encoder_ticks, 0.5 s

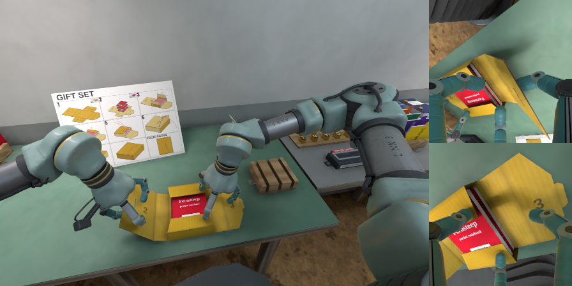R joints 99 48 -112 124 -117 72 40, 430 -173 47, 10 19 -98, -95 -27 -15, 93, tips 0 -55 147, 47 28 146, -48 27 146. L joints 82 28 -81 107 -119 99 124, 451 36 87, -6 -27 -96, 23 94 -27, 48, tips 0 32 133, 28 -16 133, -28 -16 132. Torso joints 356. Base. Camera 105 -35 553, 72 -31 -62, -40 -92 0
3170,2592,774,3455,712,2872,2506,93,0,-55,147,47,28,146,-48,27,146,2980,2368,1121,3263,692,3172,3458,48,0,32,133,28,-16,133,-28,-16,132,356,0,0,2048

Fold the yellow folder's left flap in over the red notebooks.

3168,2588,771,3455,705,2873,2511,94,0,-54,147,47,28,146,-48,28,147,3021,2239,1143,3250,697,3195,3512,48,0,32,134,27,-16,132,-28,-16,132,356,0,0,2048
